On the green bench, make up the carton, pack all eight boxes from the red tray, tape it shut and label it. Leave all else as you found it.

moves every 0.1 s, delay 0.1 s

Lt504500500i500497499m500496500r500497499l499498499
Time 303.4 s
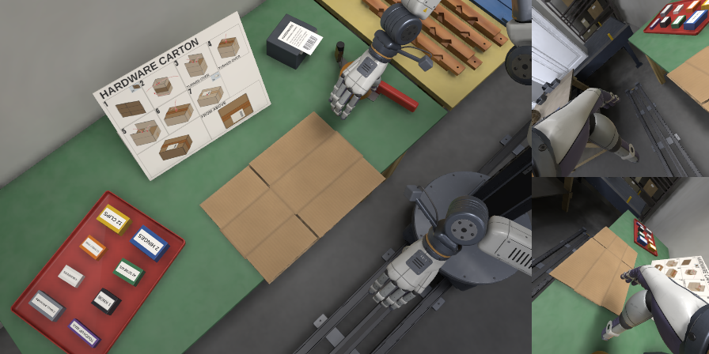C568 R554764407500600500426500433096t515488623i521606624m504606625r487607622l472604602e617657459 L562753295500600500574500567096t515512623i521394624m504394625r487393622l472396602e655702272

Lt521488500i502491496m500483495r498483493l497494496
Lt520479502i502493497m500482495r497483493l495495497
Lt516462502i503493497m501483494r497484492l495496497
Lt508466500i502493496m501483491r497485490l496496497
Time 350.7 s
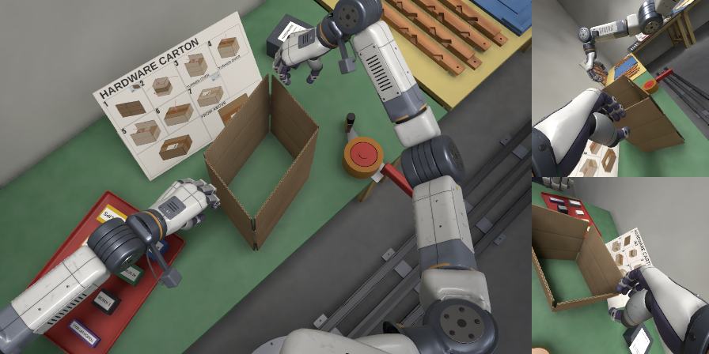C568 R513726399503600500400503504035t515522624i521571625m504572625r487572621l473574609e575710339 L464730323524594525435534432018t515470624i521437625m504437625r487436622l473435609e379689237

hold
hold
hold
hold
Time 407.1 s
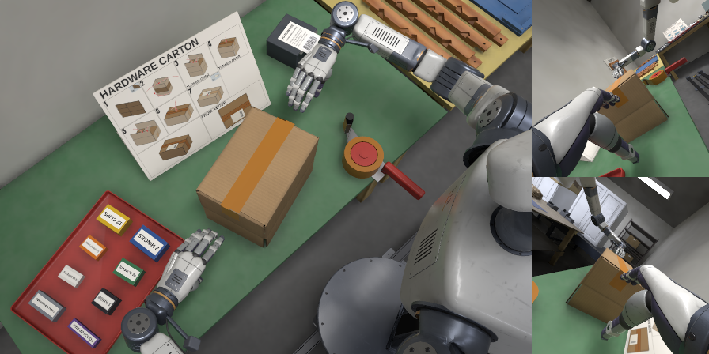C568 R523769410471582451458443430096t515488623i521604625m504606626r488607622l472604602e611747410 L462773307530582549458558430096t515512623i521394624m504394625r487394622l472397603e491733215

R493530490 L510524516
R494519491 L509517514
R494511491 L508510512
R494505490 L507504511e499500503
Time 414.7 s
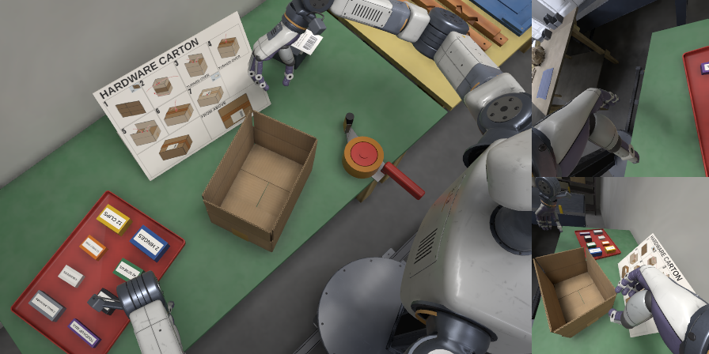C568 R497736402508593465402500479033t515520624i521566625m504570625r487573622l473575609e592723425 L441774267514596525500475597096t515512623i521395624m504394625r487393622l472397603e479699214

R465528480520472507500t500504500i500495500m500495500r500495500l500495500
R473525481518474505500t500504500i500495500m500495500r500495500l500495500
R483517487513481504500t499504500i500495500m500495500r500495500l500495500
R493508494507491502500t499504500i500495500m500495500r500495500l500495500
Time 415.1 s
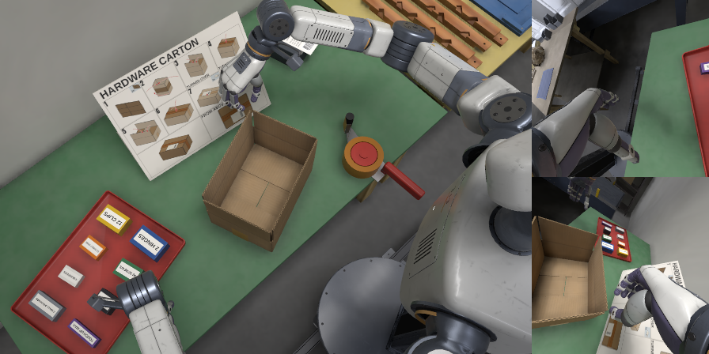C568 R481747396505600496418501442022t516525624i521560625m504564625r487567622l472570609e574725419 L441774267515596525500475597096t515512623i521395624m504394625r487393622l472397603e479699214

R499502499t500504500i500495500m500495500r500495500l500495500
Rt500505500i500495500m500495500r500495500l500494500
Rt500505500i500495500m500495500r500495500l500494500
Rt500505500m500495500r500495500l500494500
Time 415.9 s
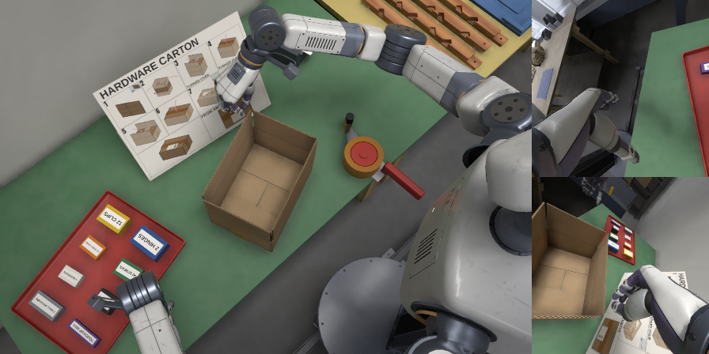C568 R479749394503600502423504436001t515535624i521551626m504552625r487555622l472556610e572725418 L441774267515596525500474597096t515512623i521395624m504394625r487393622l472397603e479699214

Rt500505500 B504510481
Rt500505500 B507517467
Rt501510497i499494498m500497499 B510524454
Rt503523490i498487494m501494497 B510530444
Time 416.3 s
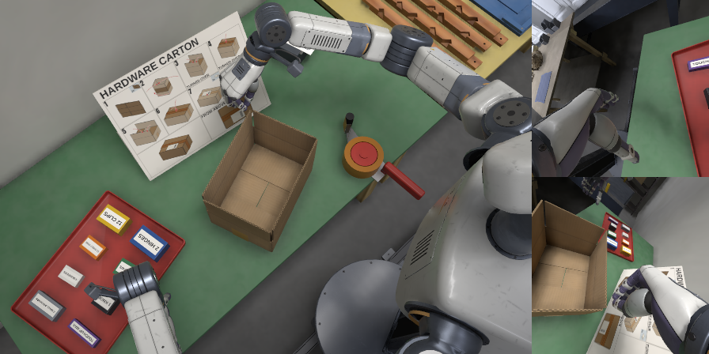C568 R483749398503600502420504441000t515540625i521552626m504551625r487551622l472553610e576725416 L437774273516596524506475597096t515512623i521395624m504394625r487393622l472397603e472699218

Rt503523489i498486494m501494497 B510535436
Rt502514494i500490496m500497498 B511539431
Rt502507497i502493498m500498499 B509542427
Rt501499499i502497499m499500500 B506542426
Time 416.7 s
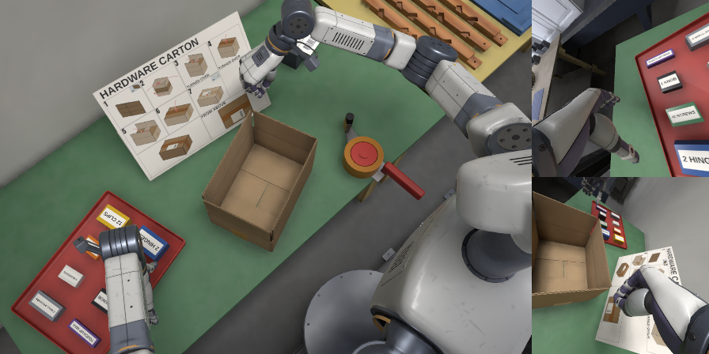C568 R492749406503600502411504455000t514544623i518552626m505549625r487551622l472553610e589725407 L427774290520596521521475594096t515512623i521395624m504394625r487393622l472397603e449699232

B504540428
R501500500 B501537434
B499532442
Rm501500500 B498527451
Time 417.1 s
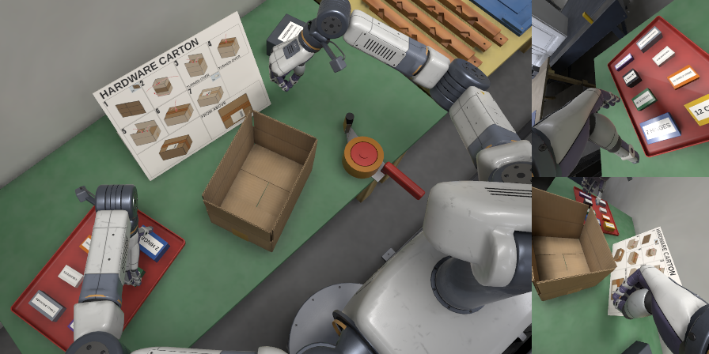C568 R510750411504600501403504478000t515541623i521551626m503549625r487551622l472553610e604725390 L419775314525596516543475586096t515512623i521395624m504394625r487393622l472397603e429699250

B498521463
B498513477
B499505490
hold
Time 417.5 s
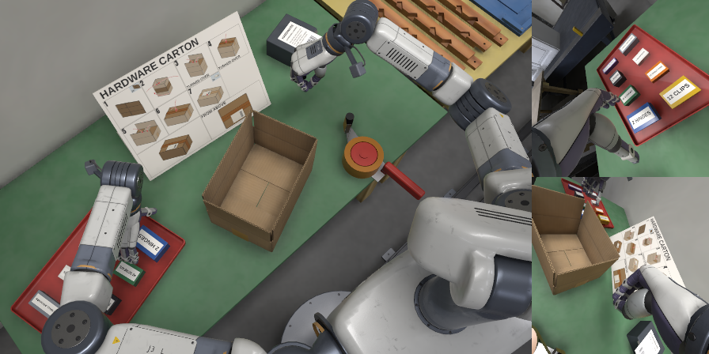C568 R521750410504600501401504489000t515541623i521551626m504549625r487551622l472553610e611725379 L419774325526596513553475581096t515512623i521395624m504394625r487393622l472397603e422699260

hold
hold
hold
hold
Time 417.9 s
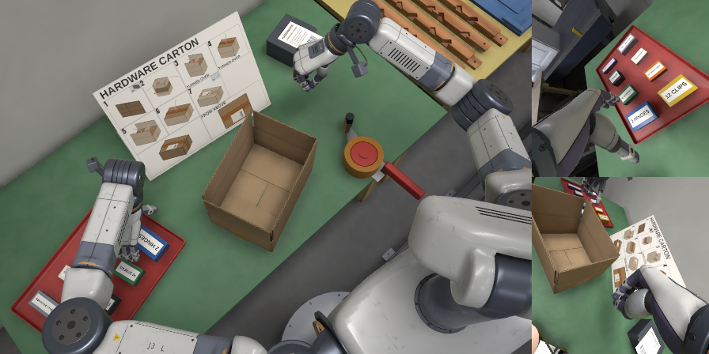C568 R522750411504600500401504490000t515541623i521551626m504549625r487551622l472553610e611725379 L419774326526596513554475581096t515512623i521395624m504394625r487393622l472397603e422699261

hold
Rt500503500 Li501500500r500507501l500499500
Li502500500m501500500r500534498l501516506
Li503500500m502500500r502562474l505548500
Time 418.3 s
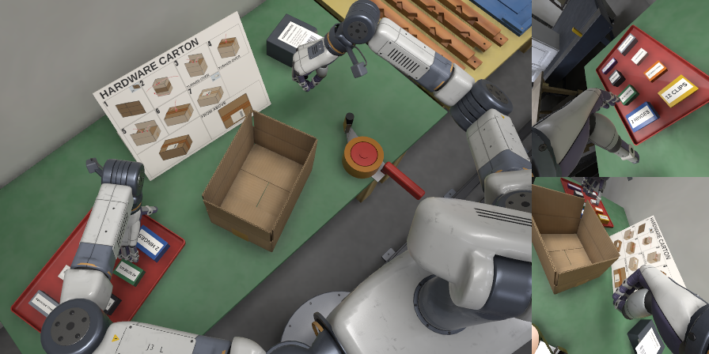C568 R521750410504600500401504489000t515541623i521551626m504549625r487551622l472553610e611725379 L419774325526596513554474581096t515512623i521395624m504394625r487394622l472397603e422699261

Ri500497499 Lm502500500r502556452l507563474
Lr503531448l505546455
Ll503517459
Lr500501488l500500478
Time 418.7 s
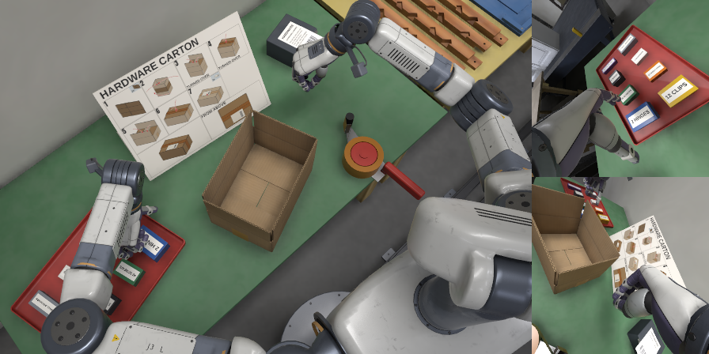C568 R521750410504600500401504490000t515542624i522551626m504550625r487551622l472553610e611725379 L419774325526596513553474581096t515512623i524395624m506394625r490459579l478461582e421699261

hold
L500504500t500495501i500507501m500505500r500500499l501500497
L498513499
L497521498i500505501m500505500l501500499
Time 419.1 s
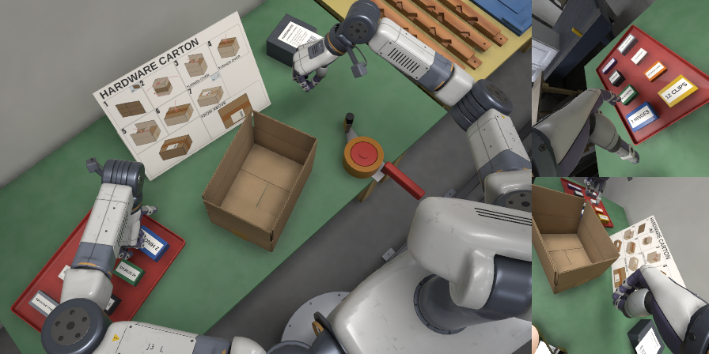C568 R522750410504600500401504490000t515542624i522551626m504550625r487551622l472553610e611725379 L419775325526596513553474581096t515511623i524396625m506394625r490460567l478461561e422699261

L497524498t500496501i500501500m500501500
L498520498t500489502i500504501m500504500r500500498l500500498
Rt501503499 L499510499500499500500t500496501i500501500m500501500r500500499l500500499
Lt500492501i500504501m500504500r500500498l500500499
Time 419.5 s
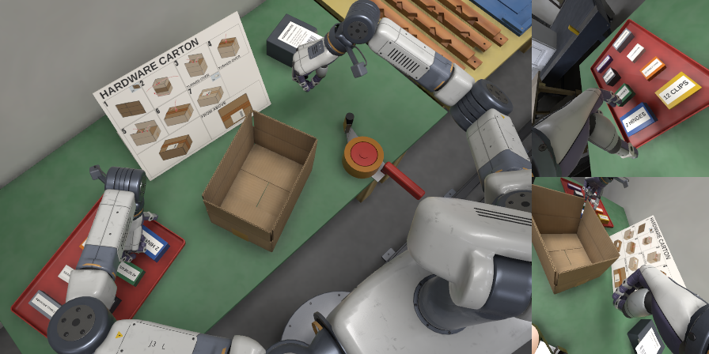C568 R521750411504600500401504490000t515542624i522551626m504550625r487551622l472553610e611725379 L418784325526596513554475581089t515504625i524402626m506399625r490460566l479461560e422703262

Ri499497499 Lt500505499i500498500m500501500r500500501l500500501
hold
L499502500t500501499i500502499m500504500
L499512500i500503499m500505500
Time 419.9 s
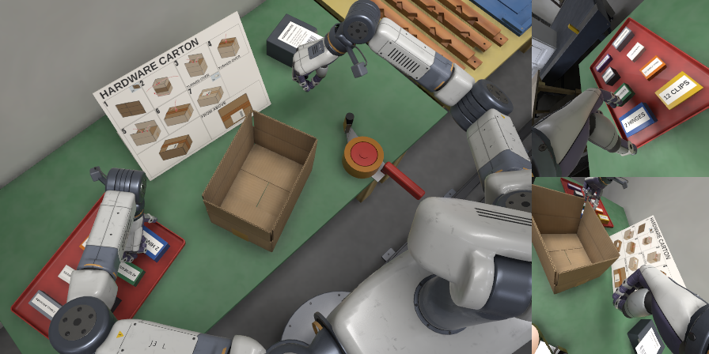C568 R522750410504600500401504490000t515542624i521551626m504550625r487551622l472553610e611725379 L418784325526596513553475581084t515501625i524403626m506402625r490460565l478461559e422703262

L500523500500501500500
L501530500t500497500i500505500m500505500
Ri500497499 L501532501t500496500i500506500m500505500
L500528500i500506500m500505500e504509507
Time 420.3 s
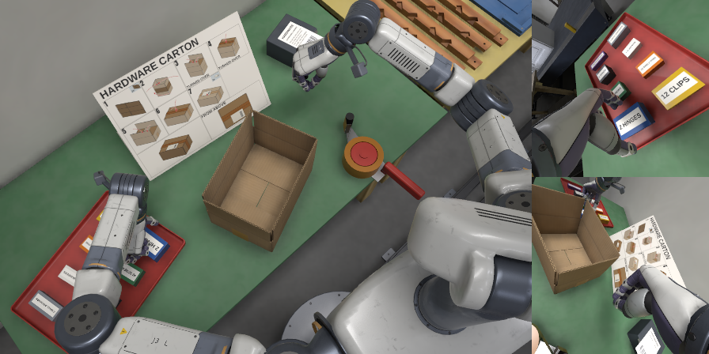C568 R522750410504600500401504490000t515542624i521551626m504550625r487551622l472553610e611725379 L418790325526596513553474581079t515501625i524406625m506407625r490460566l478461560e423707263

L500522500t500496500i500505500m500505500
Rt500502499 L500512500t500496500i500506500m500505500
Li500506500m500505500
Lt500496500i500505500m500505500
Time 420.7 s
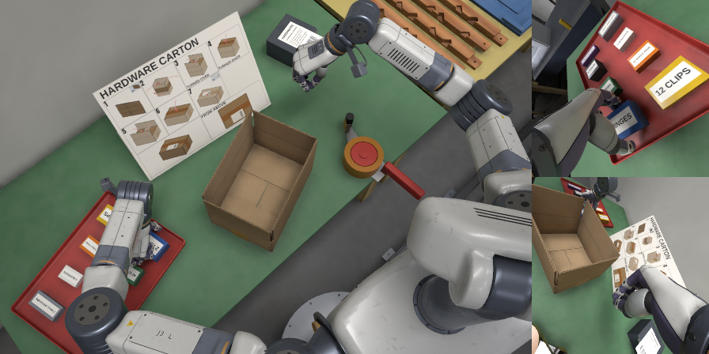C568 R521750411504600500401504490000t515542624i521551626m504550625r487551622l472553610e611725379 L418802325526596513554474581067t515496625i524414625m506414625r490460566l478461560e425711266

Lt500496500i500505500m500505500
Li500501500m501505500
Lt500496500i500499500m501505500
Lt500496500m500502500
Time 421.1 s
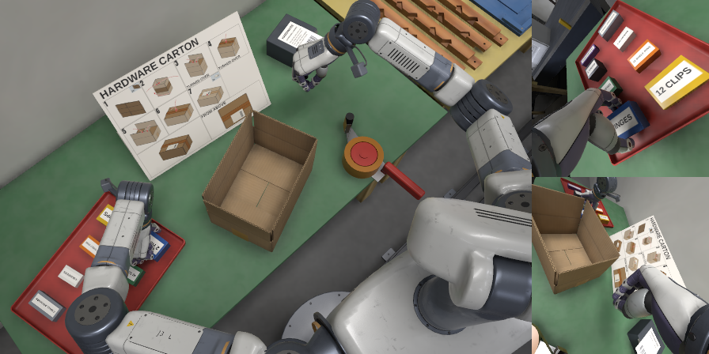C568 R521750410504600500401504490000t515541623i521551626m504550625r487551622l472553610e611725379 L418802325526596513554474581057t515491625i524419625m506419625r490460566l478461560e425711266

Lt500499500i500501500
Lt500493500i500505500m500504499r500500499l501500499
Lt501486499i499509500m500508498r500500497l501500497
Rt501503500i499497499 Lt501483498i499509499m500509498
L500498500t501482498i499509499m500511498r500500497
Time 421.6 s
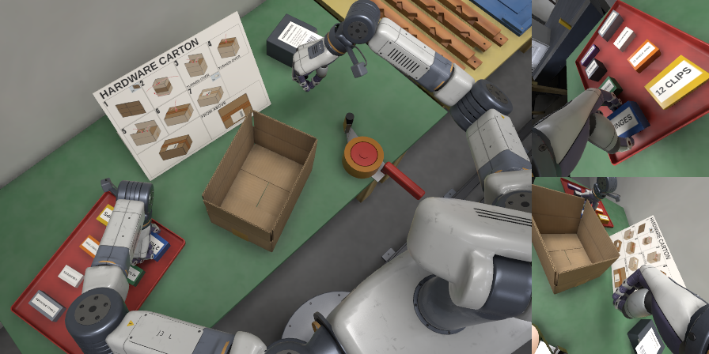C568 R521750410504600500401504490000t515541623i521551626m504550625r487551622l472553610e611725379 L418802325526596513554475581053t515489625i523421625m506421625r490460564l479461558e425711266

L500486500t501482498i500510499r500500497l501500497
L499469500501501500500
Rt501503499i500497499 L500451501501504500500r500500497
L503440501500507500500r500499497l500500498
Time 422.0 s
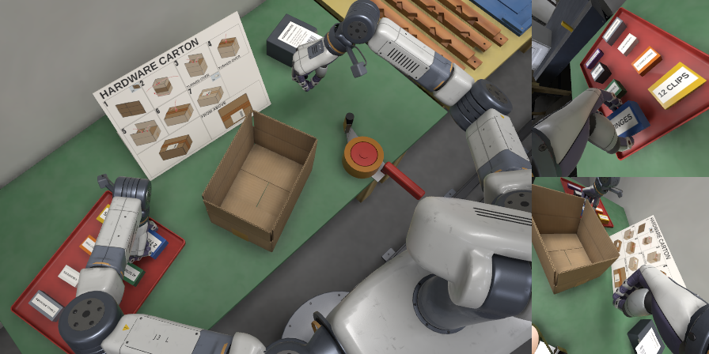C568 R521750411504600500401504490000t515542624i521552626m504550625r487551622l472553610e611725379 L418793325526596513555474580052t515488625i524421626m507421626r490460561l479461555e424708264

L506436503500517500500e493469488
L509438505499527500500r500499497l500500498
L512446506499533499500
L515454507499535499500
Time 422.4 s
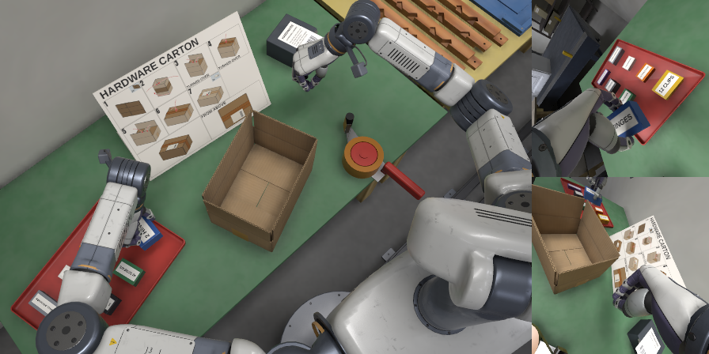C568 R521750410504600500401504490000t515542624i521552626m504550625r487551622l472553610e611725379 L421767326529596505575474561052t515488625i524421626m507421626r490459558l479460553e421696259

L523461510500535500500r500499499l500499499
Rt500502499 L533465514500535500500e500484505
L548473519500533500500e504486519
L561482525500530500500r499499499l500499499e507491532
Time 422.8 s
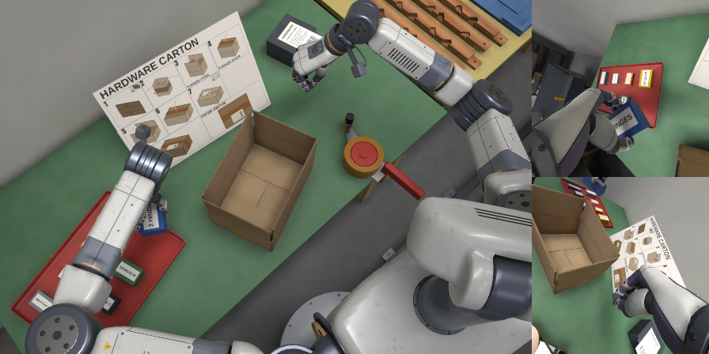C568 R521749410504600500401504490000t515542624i521552626m504550625r487551622l472553610e611725379 L432751330527596490595474516052t515488625i524421626m507421626r490459557l478460552e421689258

L569492527500525500500e511496542
L570496528500521499500e516496548
L571499527500519499500e521498552
L569498526500518500500e525500552
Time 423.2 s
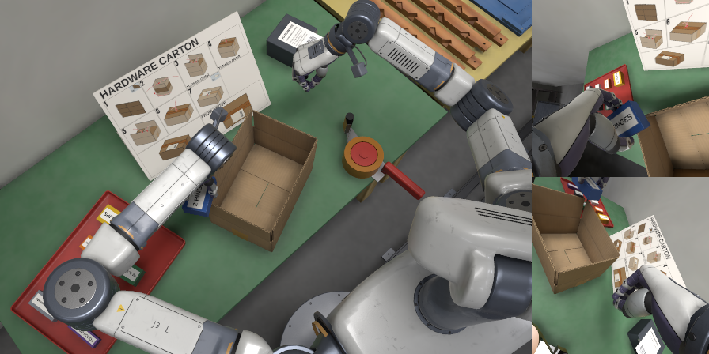C568 R522750411504600500401504490000t515541624i521551626m504550625r487551622l472553610e611725379 L460748341522596481595475482052t515488625i524421626m507421626r490458556l478459551e425686275

L561498523500516500500e526499546
Re500500500 L547499517500513499500
L527499510500508499500
L509499503
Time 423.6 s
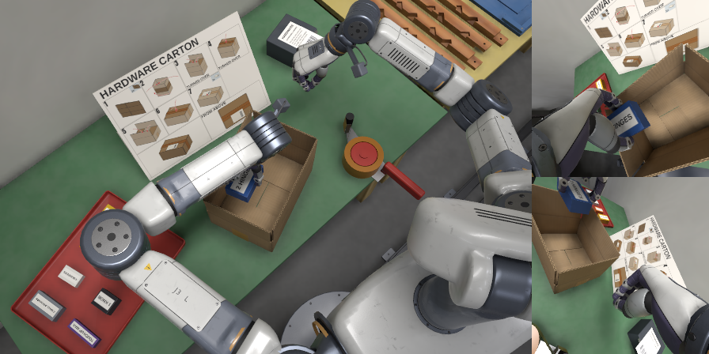C568 R522749411504600500401504489000t515541624i521551626m504550625r487551622l472553610e611725379 L484747349517596476589474461052t515488625i524421626m507421626r490458556l478459551e435686294

hold
hold
hold
hold
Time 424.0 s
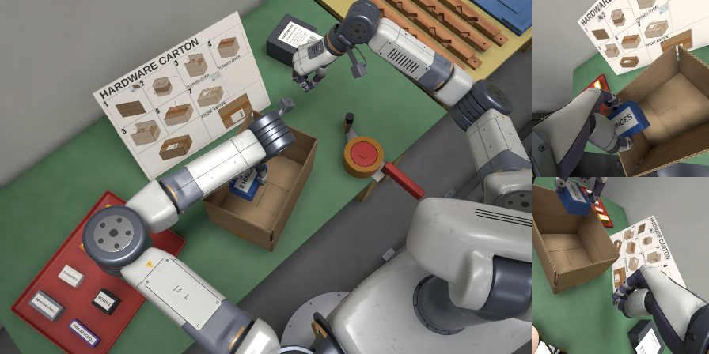C568 R521750410504600500401504489000t515541624i521551626m504550625r487551622l472553610e611725379 L484748349517596476588474461052t515488625i524421626m507421626r490458556l478459551e437685296

hold
L500499501
L500499501
Rt501503499
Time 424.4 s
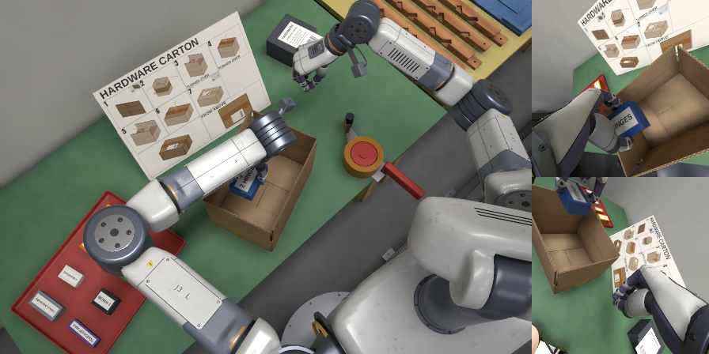C568 R522750411504600500401504490000t515541624i521551626m504550625r487551622l472553610e611725379 L484748349517596476588474461052t515488625i524421626m507421626r490458556l478459551e437685296

hold
hold
L501512501
L501526501
L501539500
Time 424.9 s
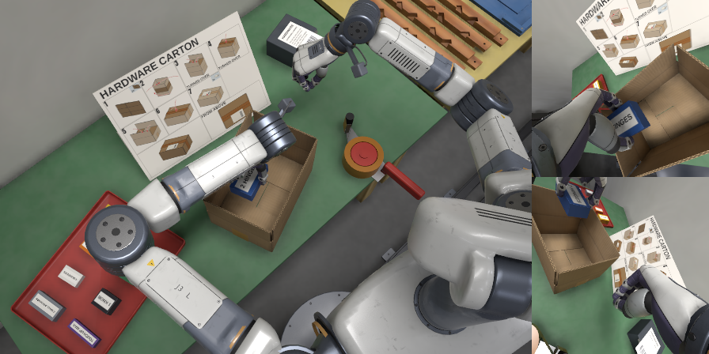C568 R522750410504600500401504490000t515542624i521551626m504550625r487551622l472553610e611725379 L485751350517596476588474461052t515488625i524421626m507421626r490458556l478459551e437686296

L500544498
L498546494
L496545491
L495545489
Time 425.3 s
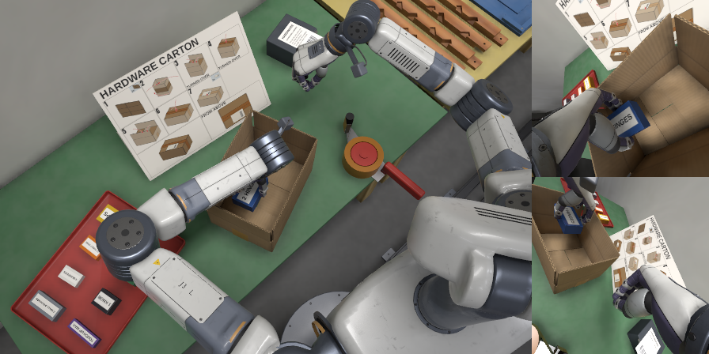C568 R522750411504600500401504490000t515542624i521551626m504550625r487551622l472553610e611725379 L484769349517595476588474461052t515488625i524421626m507421626r490458556l478459551e438696296

L496543489e500520495
L496542491e501518496
L497540493
L498536495
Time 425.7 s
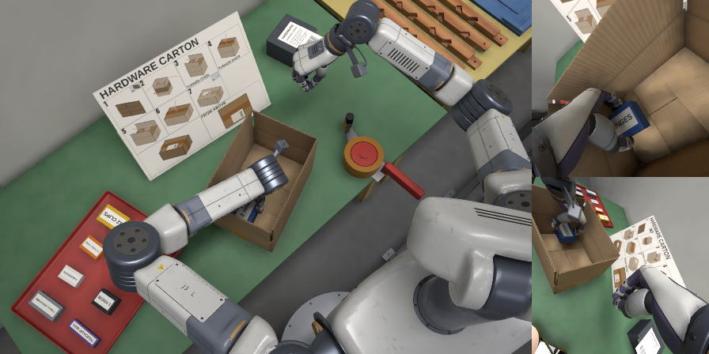C568 R521750410504600500401504490000t515542624i521551626m504550625r487551622l472553610e611725379 L482788344517595476588474461052t515488625i524421626m507421626r490458556l478459551e438706294

L500530497
L500522499
L500515500
L500508500
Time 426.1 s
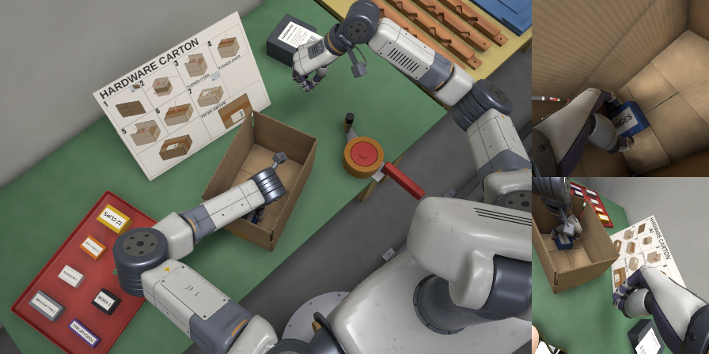C568 R521750411504600500401504490000t515542624i521551626m504550625r487551622l472553610e611725379 L482799343518596476588474461052t515488625i524421626m507421626r490458556l478459551e439713294

hold
L500500500
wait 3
Lt501487499i499507499m499508498r500499500
Lt500496500i500502500m500503500
Lt500501500i500499500m500499500r500501500
Rt500502499 Lt500503500i500497500m500497500r500501500
Lt500504500i500495500m500495500
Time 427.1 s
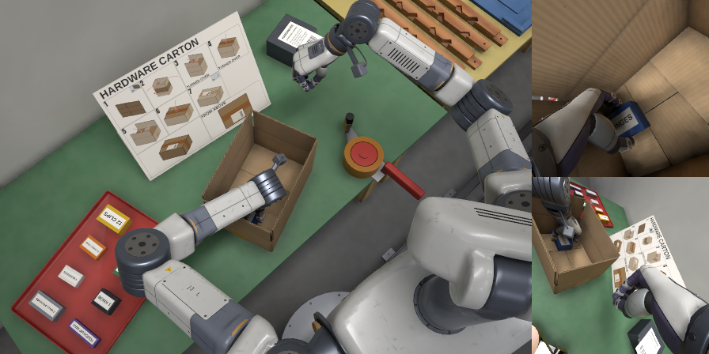C568 R522750410504600500401504490000t515542624i521551626m504550625r487551622l472553610e611725379 L482801343517596476588474461054t515490625i524421626m507421626r490457556l478459551e440714294

Lt500516499i500482499m500481499r500501504l500500503
Li500484499m500484499l500501503
Lt500509500i500489500m500489500r500501507l501502506
Lt500501500i500493500m500498500l501501504
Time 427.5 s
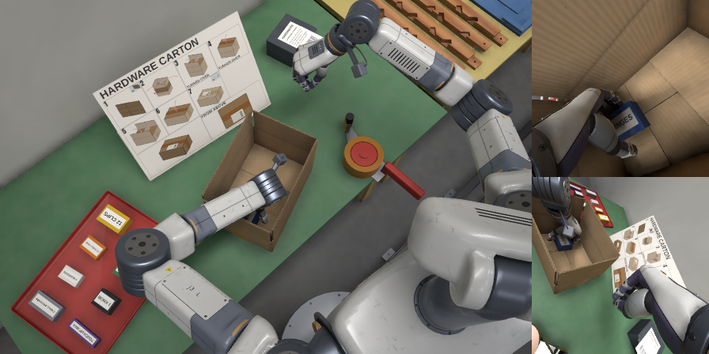C568 R522749410504600500401504490000t515541623i521551626m504550625r487551622l472553610e611725379 L482800343517596476588474461084t515504624i524407625m507404625r490459559l478459554e440714294

Lt500498500r500500504l500500503
Lt500498500i500494499r500500502l500500502
Lr500500502
L499500500i500494498r500500502
Rt501503499 L499488500l501500501e497491500
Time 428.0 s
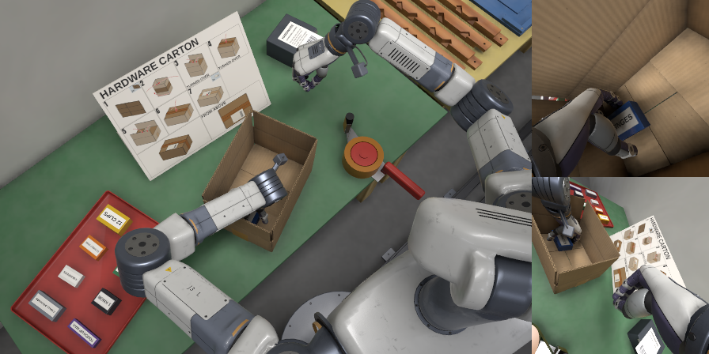C568 R522750410504600500401504490000t515541623i521551626m504550625r487551622l472553610e611725379 L482800344517596477588475461084t515503624i523405626m507403625r490460565l478460558e440714294

L499473501i500497499e494483500
L501459503i500502501e493476501
L503450506i500504501e495474503
L505442511e498471506
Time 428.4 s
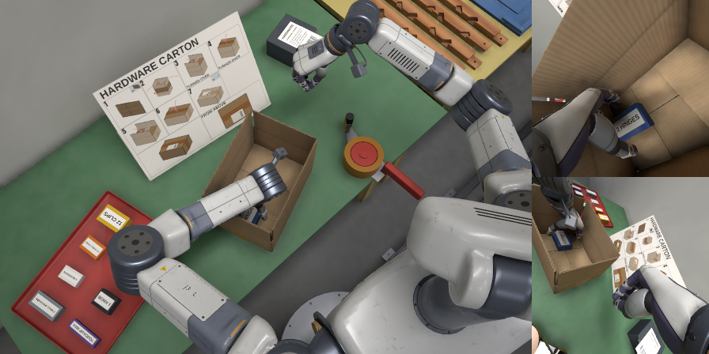C568 R521750411504600500401504490000t515541623i521551626m504550625r487551622l472553610e611725379 L482790344517596477588474461086t515503624i524400625m507403625r490460566l479460559e438708294

L507436514e500467508
L507433514e503465509
L501433511500499500500e500465504
L480446505501492500500
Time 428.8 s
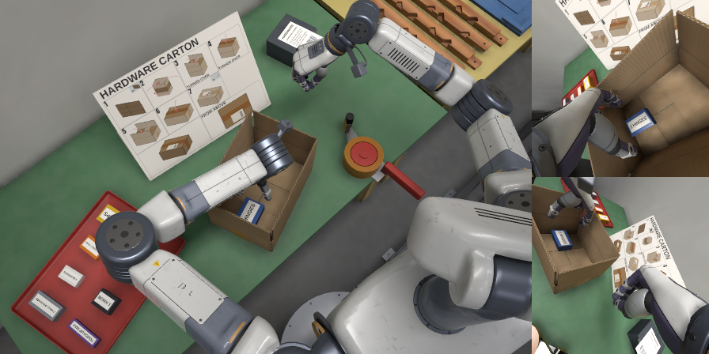C568 R521750410504600500401504490000t515541623i521551626m504550625r487551622l472553610e611724379 L484768348517596477588474461084t515503624i524404625m507403625r490460566l479460559e437695296

L456463500503485501500
L437481499504479501500
L428496499505475501500
L426503499505474501500e483502468
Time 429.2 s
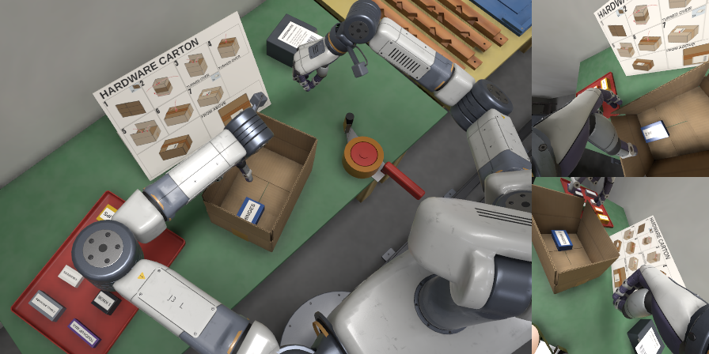C568 R522749411504600500401504490000t515541623i521551626m504550625r487551622l472553610e611725379 L473747351519597482593476473084t515503624i524404625m507403625r490460566l479460559e431687288

L426504499505474502500e487501473
L428508497505473502500e490503477
L429514494506471502500e491508479
L432521490507469503500e493510481
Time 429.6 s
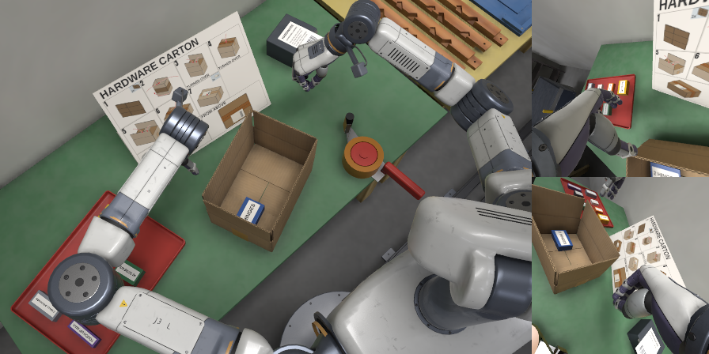C568 R522750410504600500401504490000t515541623i521551626m504550625r487551622l472553610e611725379 L439749351522598499597478513084t515503624i524404625m507403625r490460566l479460559e425688276

L435528487507467503500
L441534485507467503500
L445538484507467503500
L451544484506469502500
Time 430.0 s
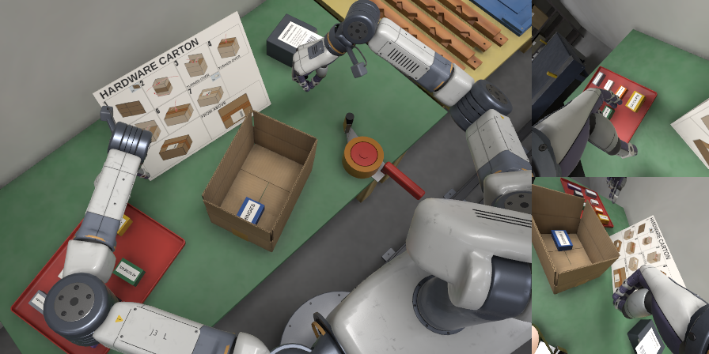C568 R521750410504600500401504490000t515541623i521551626m504550625r487551622l472553610e611725379 L411760346515597518581478554084t515503624i524404625m507403625r490460566l479460559e423694270

L458548486506473502500e504521503
L474545491504483502500
L491537497502493501500
L500522500
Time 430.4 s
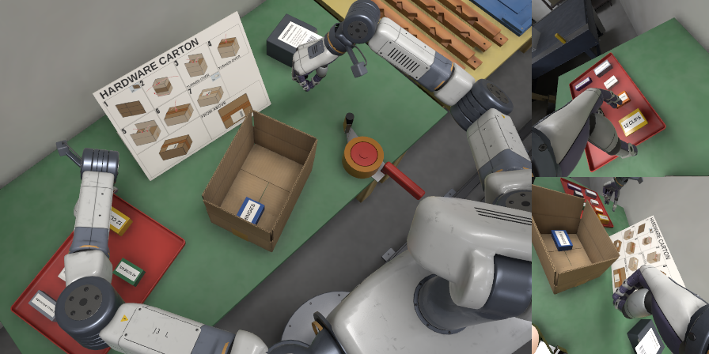C568 R521749411504600500401504490000t515541623i521551626m504550625r487551622l472553610e611724379 L394777341504596528558474577084t515503624i524404625m507403625r490460566l479460559e425703270

hold
hold
hold
hold
